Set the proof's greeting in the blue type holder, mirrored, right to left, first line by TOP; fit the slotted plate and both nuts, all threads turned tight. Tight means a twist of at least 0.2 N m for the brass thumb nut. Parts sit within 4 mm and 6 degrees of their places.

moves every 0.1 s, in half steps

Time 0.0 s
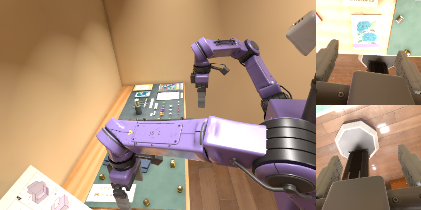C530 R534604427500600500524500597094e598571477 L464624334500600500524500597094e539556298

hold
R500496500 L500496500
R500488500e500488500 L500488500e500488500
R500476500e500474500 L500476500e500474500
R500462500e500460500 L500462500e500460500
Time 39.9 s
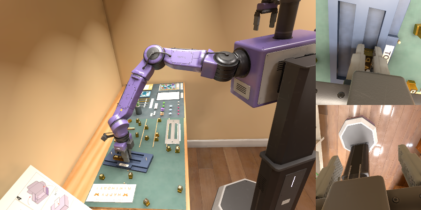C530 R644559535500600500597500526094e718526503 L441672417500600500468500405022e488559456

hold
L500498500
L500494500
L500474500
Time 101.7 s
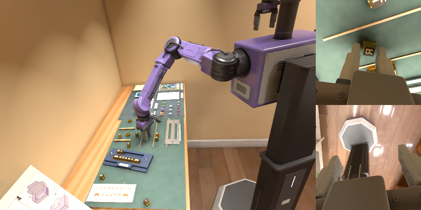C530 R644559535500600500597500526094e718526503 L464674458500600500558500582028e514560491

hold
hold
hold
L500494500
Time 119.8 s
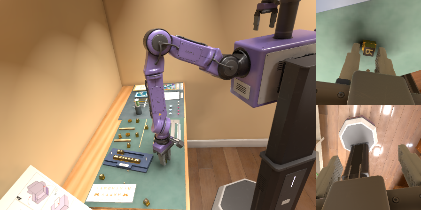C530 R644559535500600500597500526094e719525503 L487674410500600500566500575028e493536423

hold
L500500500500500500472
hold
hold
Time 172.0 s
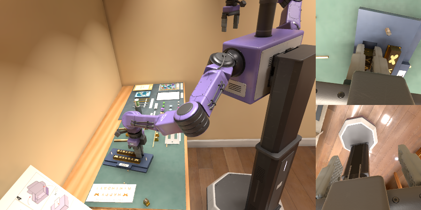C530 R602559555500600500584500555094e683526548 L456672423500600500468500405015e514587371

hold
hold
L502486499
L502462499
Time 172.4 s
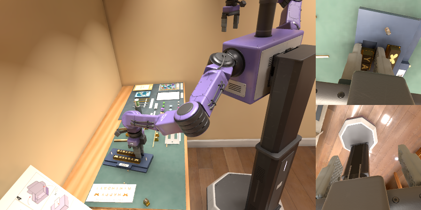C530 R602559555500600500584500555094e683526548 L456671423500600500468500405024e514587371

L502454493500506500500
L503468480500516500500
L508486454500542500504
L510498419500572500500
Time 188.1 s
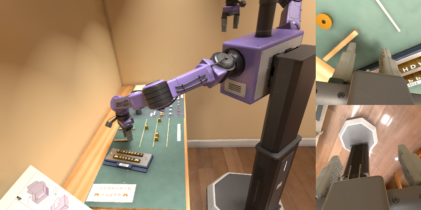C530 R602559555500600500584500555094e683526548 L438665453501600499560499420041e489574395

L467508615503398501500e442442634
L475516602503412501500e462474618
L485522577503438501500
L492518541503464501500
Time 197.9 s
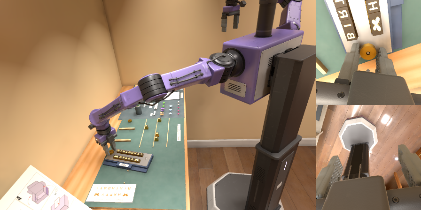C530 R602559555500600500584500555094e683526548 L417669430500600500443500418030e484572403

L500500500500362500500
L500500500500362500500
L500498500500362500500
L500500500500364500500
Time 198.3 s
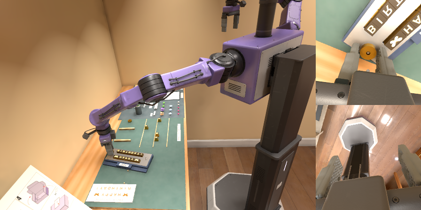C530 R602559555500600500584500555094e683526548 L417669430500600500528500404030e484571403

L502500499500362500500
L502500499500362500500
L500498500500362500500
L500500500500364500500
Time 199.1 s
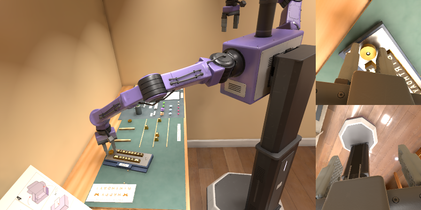C530 R602559555500600500584500555094e683526548 L417669430500600500592500538030e484571403

L500502500502386499500
L502500499500410500500
L502498499499446498500
L500498500500476500470
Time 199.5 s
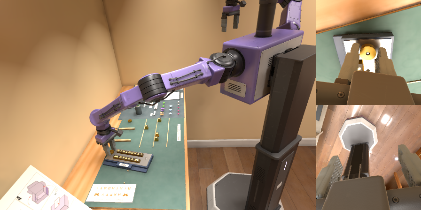C530 R602559555500600500584500555094e683526548 L418669430500600500552500585029e484571403

L500500500500496500500
hold
hold
L500500500500506500500
L500500500500538500500
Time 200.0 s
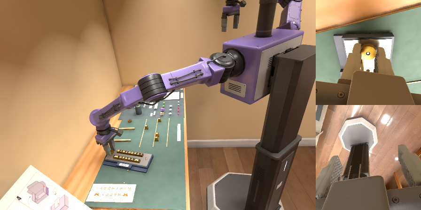C530 R602559555500600500584500555094e683526548 L418669430500600500552500585025e484571403

L500500500500574500500
L500500500500608500500
L500500500500626500500
L500500500500634500500
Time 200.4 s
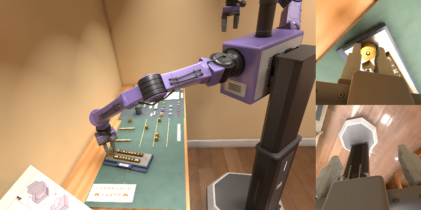C530 R602559555500600500584500555094e683526548 L418669430500600500587500550025e484571403

L500500500500636500500
L500500500500638500500
L500500500500638500500
L500500500501638502500
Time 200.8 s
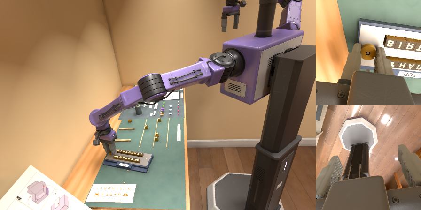C530 R602559555500600500584500555094e683526548 L417669430500600500589500454025e484571403

L501500502501638502500
L501500502500638500500
L500500500500638500500
L500500500500638500500
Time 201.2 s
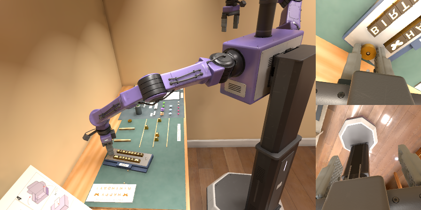C530 R602559555500600500584500555094e683526548 L417669430500600500519500402025e484571403

L500500500500638500500
L500500500500638500500
L500500500500636500500
L500500500501636502500
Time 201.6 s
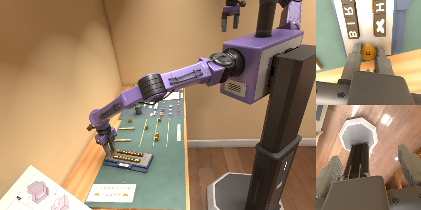C530 R602559555500600500584500555094e683526548 L417669430500600500436500423025e484571403

L500500500501638502500
L500500500500638500500
L500500500500638500500
L500500500500638500500
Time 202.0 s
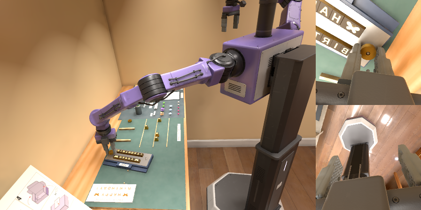C530 R602559555500600500584500555094e683526548 L417669430500600500400500502025e484571403

L500500500500638500500
L500500500500638500500
L500500500500634500500
L500500500500614500500
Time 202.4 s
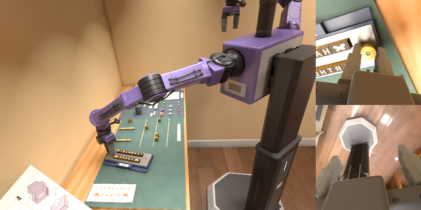C530 R602559555500600500584500555094e683526548 L418669430500600500439500579025e484572403

L500500500500590500500
L500500500500552500500
L500500500500524500500
hold
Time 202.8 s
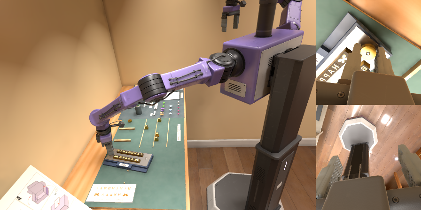C530 R602559555500600500584500555094e683526548 L418669430500600500476500597025e484572403

hold
hold
L500500500500498500510
L500500500500498500505
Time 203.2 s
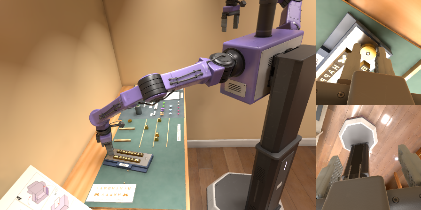C530 R602559555500600500584500555094e683526548 L418669430500600500476500597033e484572403

hold
hold
L500498500500480500500
L500496500500446500500
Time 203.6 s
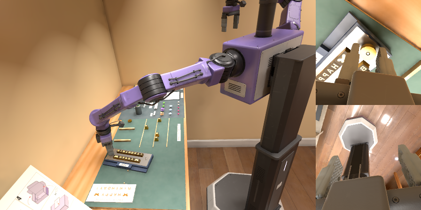C530 R602559555500600500584500555094e683526548 L417669430500600500468500595030e484572403

L500496500500408500500
L500498500500382500500
L502500499500368500500
L500500500500364500500
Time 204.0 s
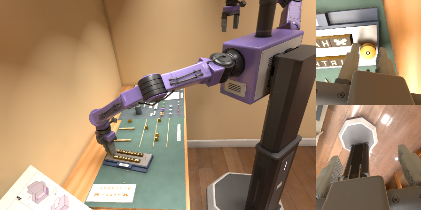C530 R602559555500600500584500555094e683526548 L418669430500600500412500547030e484571403

L500500500500362500500
L500500500500362500500
L500500500500362500500
L500500500500364500500
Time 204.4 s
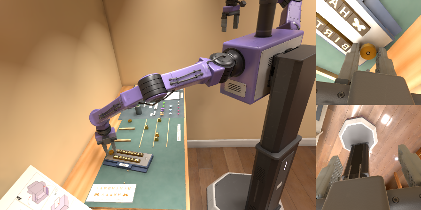C530 R602559555500600500584500555094e683526548 L417669430500600500408500460030e484571403

L500498500500364500500
L500498500500362500500
L500500500500362500500
L500500500500362500500
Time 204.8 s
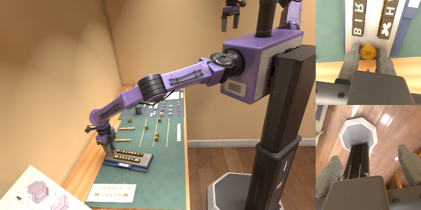C530 R602559555500600500584500555094e683526548 L417669430500600500473500404030e484571403

L500500500500364500500
L500500500500362500500
L502500499500362500500
L502500499499362498500
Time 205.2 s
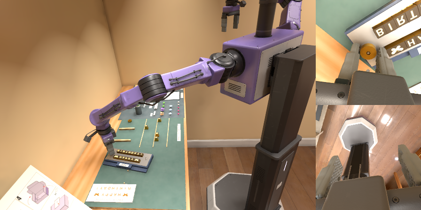C530 R602559555500600500584500555094e683526548 L417669430500600500549500413030e485571403

L502500499499364498500
L500500500500364500500
L500500500500362500500
L500500500500362500500
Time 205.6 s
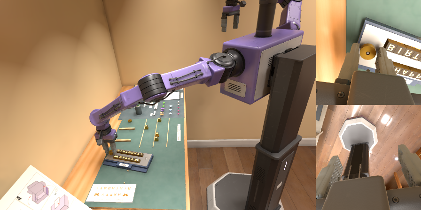C530 R602559555500600500584500555094e683526548 L418669430500600500600500494030e484571403

L500500500500362500500
L500502500500362500500
L501502502500374500500
L500502500500396500500
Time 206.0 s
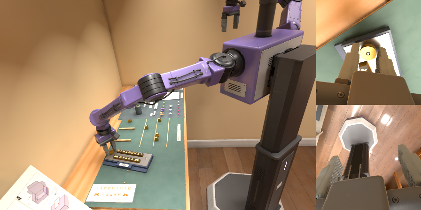C530 R602559555500600500584500555094e683526548 L417669430500600500570500571030e484571403

L500500500500430500500
L500500500502464499500
L500498500502488499470
hold
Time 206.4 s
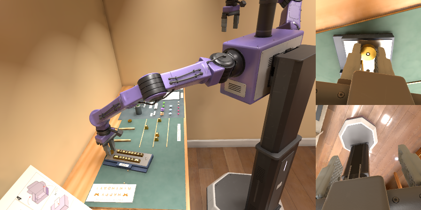C530 R602559555500600500584500555094e683526548 L417669430500600500551500586025e484571403

hold
hold
L500500500500520500500
L500500500500556500500
L500500500500594500500
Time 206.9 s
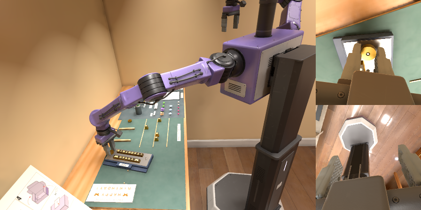C530 R602559555500600500584500555094e683526548 L417669430500600500563500578025e484571404

L500500500498618501500
L500500500498630501500
L500500500500636500500
L500500500501638502500
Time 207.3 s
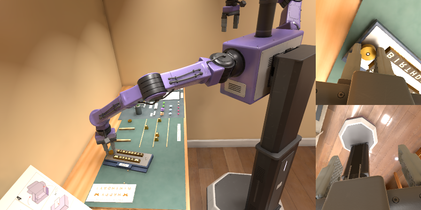C530 R602559555500600500584500555094e683526548 L417669430500600500600500508025e484571404

L500500500501638502500
L500500500501638502500
L500500500500638500500
L500500500500638500500
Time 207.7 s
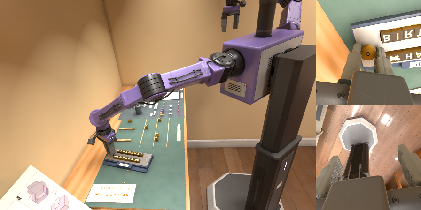C530 R602559555500600500584500555094e683526548 L418670430500600500569500427025e484571403

L500500500500638500500
L500500500501638502500
L500500500501638502500
L500500500500638500500
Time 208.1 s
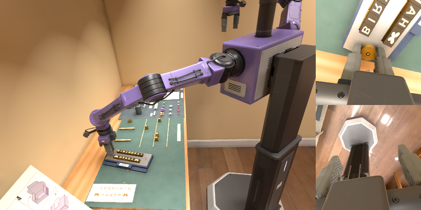C530 R602559555500600500584500555094e683526548 L418670430500600500486500401025e484571403

L500500500500636500500
L500500500500636500500
L500500500500638500500
L500500500500638500500
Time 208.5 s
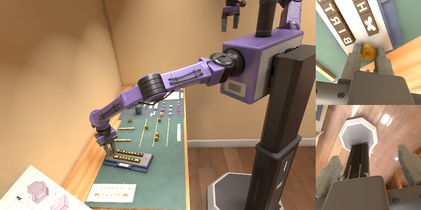C530 R602559555500600500584500555094e683526548 L418670430500600500414500449025e484571403

L500500500500638500500
L500500500500638500500
L500500500500638500500
L500500500500638500500
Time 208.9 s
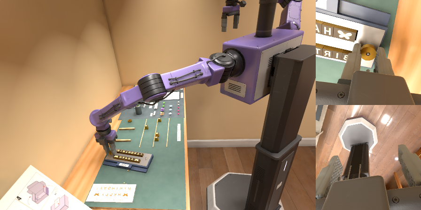C530 R602559555500600500584500555094e683526548 L417670430500600500406500535025e484571403

L500500500500636500500
L500500500500624500500
L500500500500604500500
L500500500500572500500
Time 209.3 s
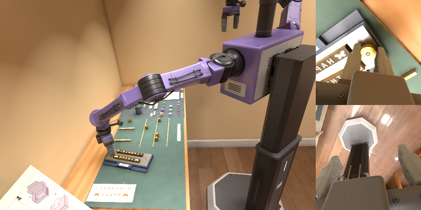C530 R602559555500600500584500555094e683526548 L417670430500600500454500589025e484572403

L500500500500538500500
hold
hold
hold
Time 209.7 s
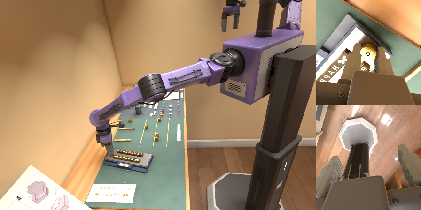C530 R602559555500600500584500555094e683526548 L417670430500600500476500597025e484572403

L500500500500500500510
L500500500500500500505
hold
hold
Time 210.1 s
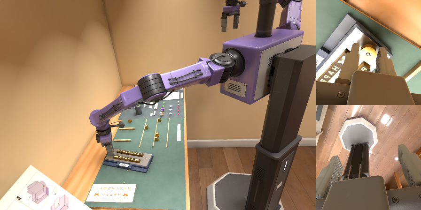C530 R602559555500600500584500555094e683526548 L417670430500600500477500597030e484572404

L503498501500478500500
L503494501500444500500
L500494500500406500500
L499496498500382500500
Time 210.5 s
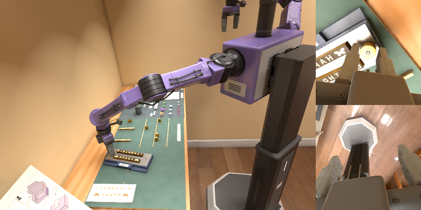C530 R602559555500600500584500555094e683526548 L417669430500600500440500580030e484571403

L500500500500368500500
L500500500500364500500
L500500500500364500500
L500498500501364502500
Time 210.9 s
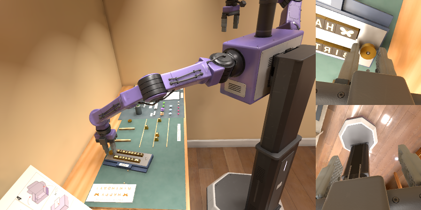C530 R602559555500600500584500555094e683526548 L417669430500600500400500505030e484571403

L500498500501362502500
L500500500500362500500
L500500500500362500500
L500500500500362500500
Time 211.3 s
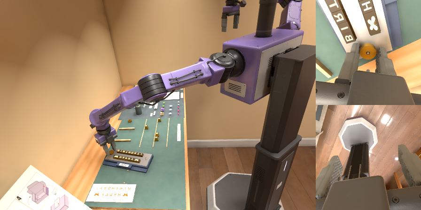C530 R602559555500600500584500555094e683526548 L417669430500600500434500425030e484571403

L500500500500362500500
L500500500500362500500
L500500500500364500500
L500500500500364500500
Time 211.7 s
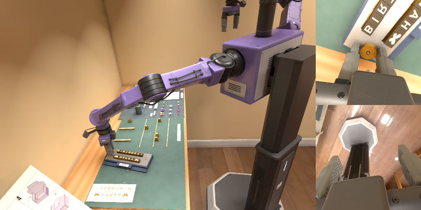C530 R602559555500600500584500555094e683526548 L417669430500600500517500401030e484571403

L500500500500362500500
L500500500500362500500
L500500500500362500500
L502500499500364500500
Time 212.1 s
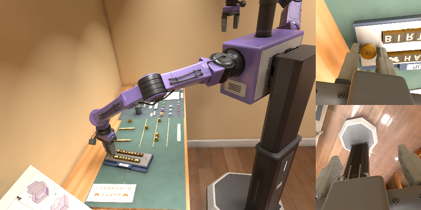C530 R602559555500600500584500555094e683526548 L417669430500600500588500452030e484571403

L500498500500364500500
L500498500500362500500
L500500500500362500500
L501504502502362499500e503504501
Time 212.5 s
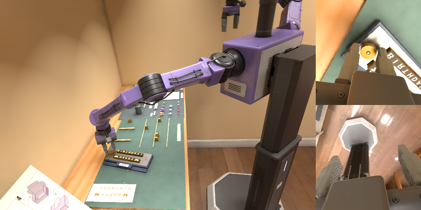C530 R602559555500600500584500555094e683526548 L417669430500600500592500538030e484571403

L501504502502374499500
L500502500500396500500
L502500499500430500500
L502500499500464500500
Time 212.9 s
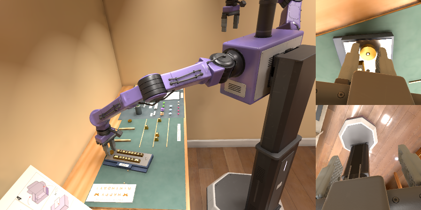C530 R602559555500600500584500555094e683526548 L417670430500600500556500583030e484572403

L502500499500488500470
L500500500
hold
hold
L500500500500520500500
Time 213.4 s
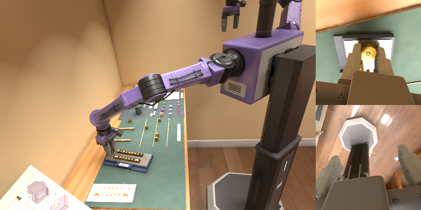C530 R602559555500600500584500555094e683526548 L418670430500600500552500586025e484572403

L500500500500556500500
L500500500500594500500
L500500500500618500500
L500500500500630500500
